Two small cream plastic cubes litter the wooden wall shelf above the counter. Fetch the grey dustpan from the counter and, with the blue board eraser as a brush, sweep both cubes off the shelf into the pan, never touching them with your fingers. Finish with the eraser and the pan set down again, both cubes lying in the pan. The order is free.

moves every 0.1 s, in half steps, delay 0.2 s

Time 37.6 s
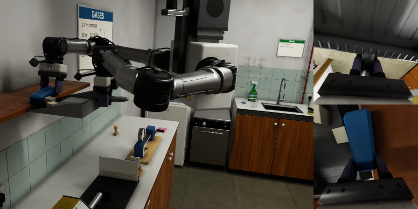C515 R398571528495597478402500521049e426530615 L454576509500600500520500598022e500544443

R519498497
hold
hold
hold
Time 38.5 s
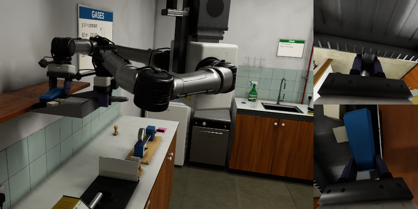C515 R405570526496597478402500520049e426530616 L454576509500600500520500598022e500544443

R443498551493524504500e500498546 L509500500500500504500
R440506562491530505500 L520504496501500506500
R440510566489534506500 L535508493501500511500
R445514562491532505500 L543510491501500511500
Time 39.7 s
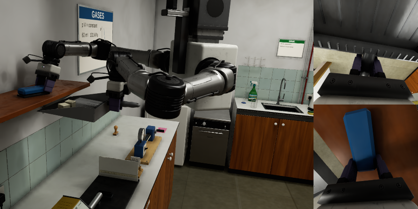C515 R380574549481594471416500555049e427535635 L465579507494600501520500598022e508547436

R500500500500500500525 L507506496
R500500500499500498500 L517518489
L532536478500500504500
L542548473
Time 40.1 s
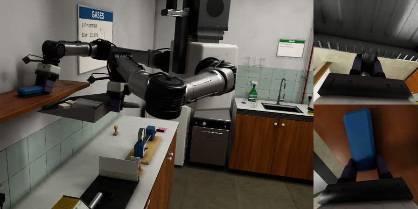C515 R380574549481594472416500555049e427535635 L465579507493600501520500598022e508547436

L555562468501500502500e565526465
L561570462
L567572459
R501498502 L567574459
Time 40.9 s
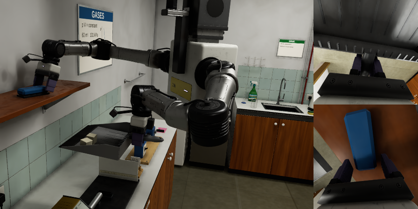C515 R380573549482594471416501555074e427534635 L490608492493600502518500598022e537559424

R519430522e509468525 L536558437499462503500
R529426532e513464536 L523548438499456503500
R534434538 L507534446501456502500
R533450537 L500520457499462503500
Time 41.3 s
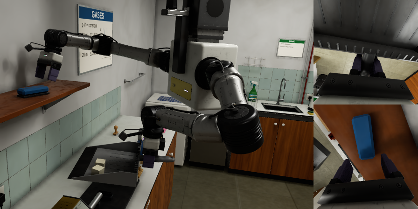C515 R383560552482594471416501555074e428528637 L499622479493600500495499600022e556561421

R527468529 L495508471499472503500
R517476518 L496504480499482503500
R507490510
R502496504 L498498496497498504500
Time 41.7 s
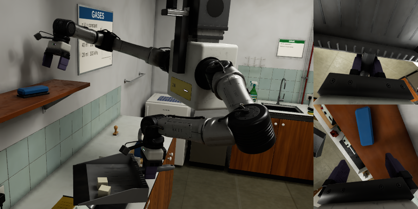C515 R390550559482594471416501555094e430523645 L499626471493600499471499596022e563561420

hold
hold
B499500499
B497497494
B495491485
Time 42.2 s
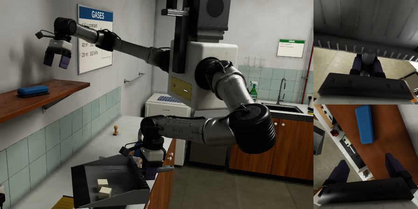C515 R390550560482594471416501555094e431523647 L499627470493600499469499595022e564560420

B490484474
B486477463
B483470453
B480464444
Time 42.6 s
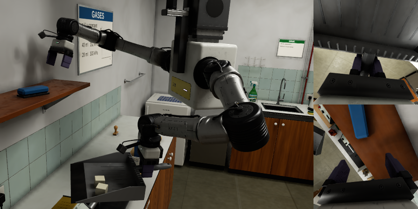C515 R390549567481594472418501557094e435523655 L497627474493600499471499596022e559560424

B478458436
B478453430
B479448425
L500498500497500503500 B482443421
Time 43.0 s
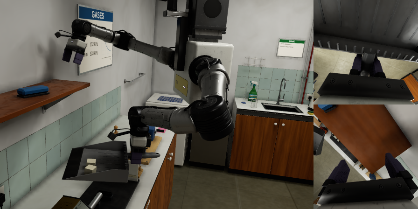C515 R395550612476594475429501570094e453523689 L485627502493600500488499599022e538560441

B484440418
B487439418
B491440420
B495442422
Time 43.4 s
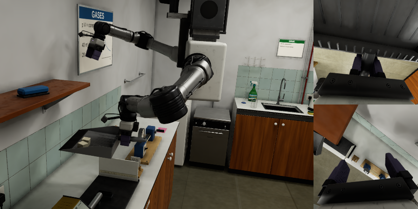C515 R409549673471594481447500585094e483523734 L470626546493600501511499599022e509561473

B499445427
B502450433
B504456440
B505463448
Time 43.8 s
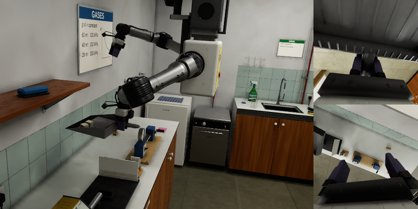C515 R429550724468594488465501594094e517523773 L463627587493600503531499595022e482561513

B505470457
B505478467
B504486478
B502493490
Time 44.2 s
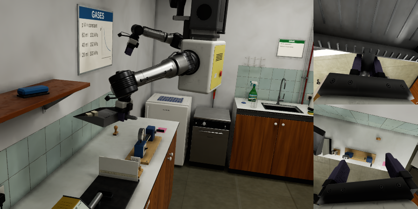C515 R449549763466594493482501598094e542523795 L459627622494600504547500588022e467561544

hold
hold
hold
hold
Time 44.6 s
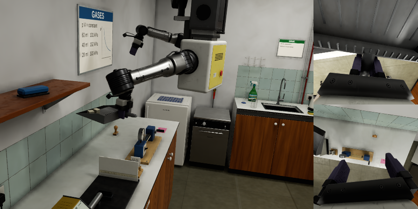C515 R456550775466594495487501599094e548523800 L459627633494600504552500586022e463561552

L499504512
L498510526
L496524546502498502500
L491540558
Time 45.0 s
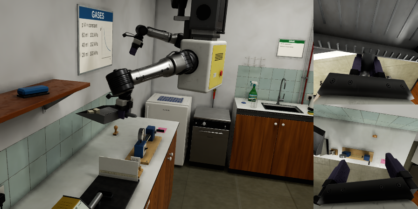C515 R456550774466594495487501599094e548523800 L459627633494600504551500586022e462561553

L485562558502498502500
L479580551501496504500
L473594541499494504500
L468598534502494502500e491546551
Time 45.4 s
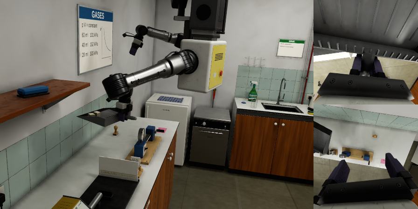C515 R456550774466594495487501599094e548523800 L457636645494600504550499586022e457569564

L467600528502496502500
L466600525501496504500
L472602525501496504500
L474602523501496504500
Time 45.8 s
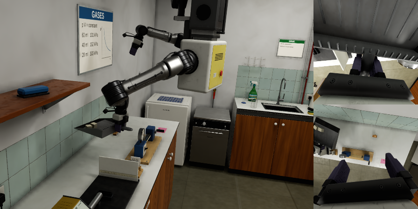C515 R456550774466594495487501599094e548523800 L451657652495600503547499588022e454580575

L481604514500498502500
L488604508498498500500e514548550
L493604503498498500500e516546550
L496600501498500500500
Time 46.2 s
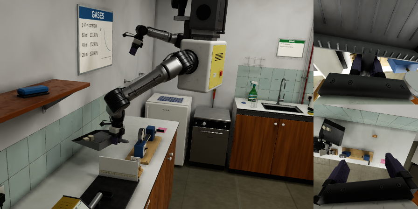C515 R456550774466594495487501599094e548523800 L446679657495600503545500589022e456591586

L500586498498500498500
L500568498
L497546497500500502500
L498534498
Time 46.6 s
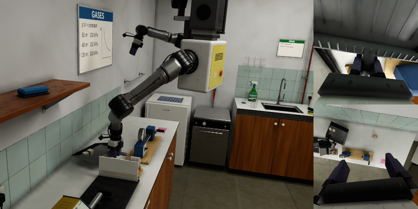C515 R456550774466594495487501599094e548523800 L446700658500600501545500589022e460601596

L496528499
L498524500
L500514500
L498502502
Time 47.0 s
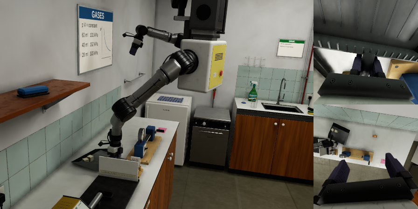C515 R456550774466594495487501599094e548523800 L446708657500600500545500589022e464606601

hold
hold
L498500500500500500533
hold
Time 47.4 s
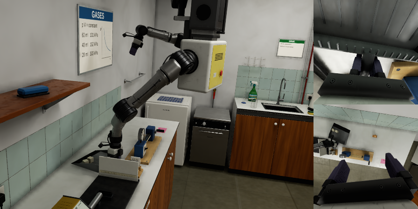C515 R456550774466594495487501599094e548523800 L446711657500600500545500589022e464607602

hold
hold
hold
hold
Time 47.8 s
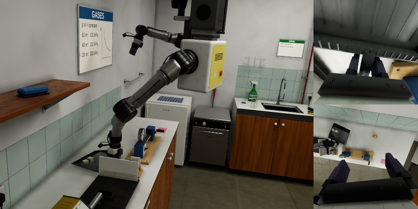C515 R456550774466594495487501599094e548523800 L445711657500600500545500589036e464607602

hold
hold
L500498500
L500490500
L500476500
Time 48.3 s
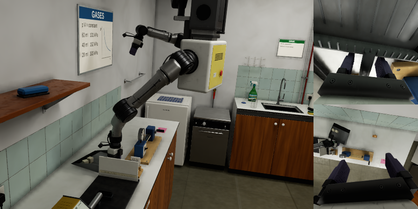C515 R456550774466594495487501599094e548523800 L445711657500600500545500589055e464607602

L500458500
L502442500500500500539e476466470
L509426498
L515414497
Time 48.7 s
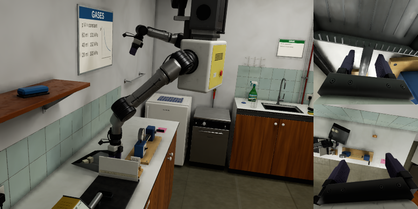C515 R456550774466594495487501599094e548523800 L446706657500600500545500589055e463605599

L526410493
L532414495
L530426494
L526438495e489470475
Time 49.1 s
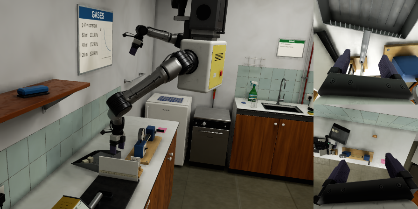C515 R456549774466594495487501599094e548523800 L450686656500600500545500589079e458596590

L521456496
L513472497
L509486498
hold
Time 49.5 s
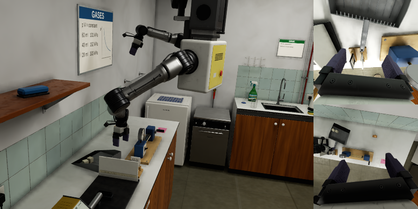C515 R456550774466594495487501599094e548523800 L455674655500600500545500589094e456590584

L500500500
hold
hold
hold
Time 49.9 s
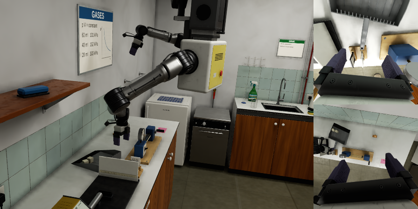C515 R456550774466594495487501599094e548523800 L455673655500600500545500589094e456589583

hold
hold
hold
hold
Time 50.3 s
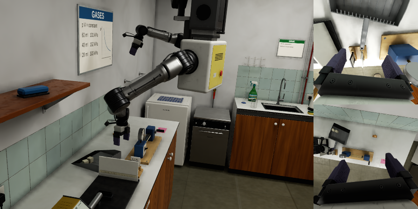C515 R456550774466594495487501599094e548523800 L455673655500600500545500589094e456589583

hold
hold
hold
hold
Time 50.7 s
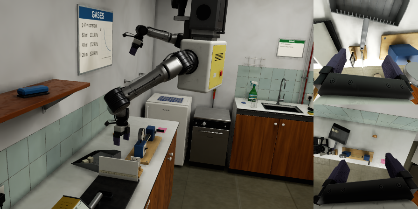C515 R456550774466594495487501599094e548523800 L455673655500600500545500589094e456589583

done
